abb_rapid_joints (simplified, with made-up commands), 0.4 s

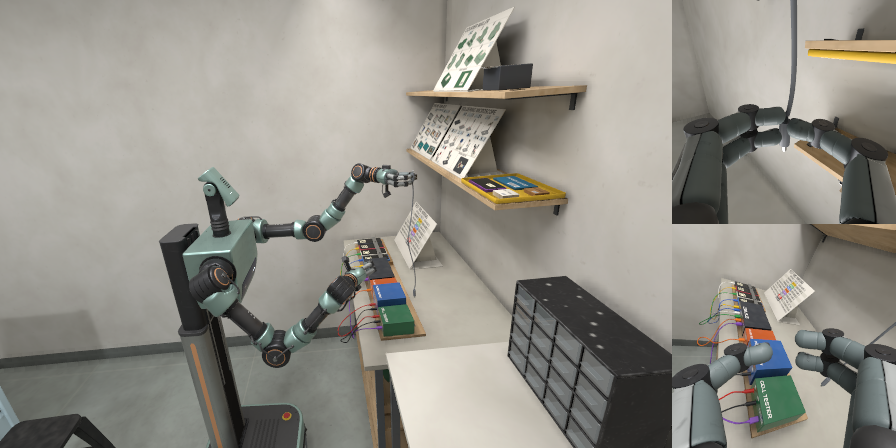R joints 30 2 108 69 -83 25, 579 -29 1162, 36 91 -18, 86 -26 45, 20, tips 0 -19 130, 12 18 130, -12 18 130. L joints 86 -9 57 41 -60 -114, 775 -2 1487, 73 -69 1, 69 73 0, 3, tips 0 12 130, 12 -7 130, -12 -9 131. Torso joints 700. Base. Camera 529 -1219 1800, -3 93 -35, 100 0 -8
T_ROB_R: MoveAbsJ [30.4,1.6,107.9,68.6,-83.0,24.6], v10, fine, tool0;
T_ROB_R: g_MoveTo 19.7;
T_ROB_R: Set_thumb [0.0,-19.1,129.5];
T_ROB_R: Set_index [11.5,17.6,130.4];
T_ROB_R: Set_middle [-11.5,17.8,130.5];
T_ROB_L: MoveAbsJ [85.6,-9.1,57.0,40.7,-60.0,-114.2], v10, fine, tool0;
T_ROB_L: g_MoveTo 2.6;
T_ROB_L: Set_thumb [0.0,11.6,129.6];
T_ROB_L: Set_index [11.5,-7.2,130.3];
T_ROB_L: Set_middle [-11.5,-9.2,130.9];
Set_torso [700.5];
Set_base [0.0,0.0,0.0];

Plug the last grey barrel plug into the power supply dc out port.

T_ROB_R: MoveAbsJ [30.5,1.9,107.4,69.0,-82.7,24.4], v150, fine, tool0;
T_ROB_R: g_MoveTo 20.2;
T_ROB_R: Set_thumb [0.0,-19.3,129.6];
T_ROB_R: Set_index [11.5,17.7,130.6];
T_ROB_R: Set_middle [-11.5,18.4,130.7];
T_ROB_L: MoveAbsJ [85.9,-9.2,56.1,40.6,-59.5,-114.5], v200, fine, tool0;
T_ROB_L: g_MoveTo 0.0;
T_ROB_L: Set_thumb [0.0,0.3,122.4];
T_ROB_L: Set_index [11.5,0.2,125.6];
T_ROB_L: Set_middle [-11.5,1.7,124.8];
Set_base [-21.0,12.9,4.0];
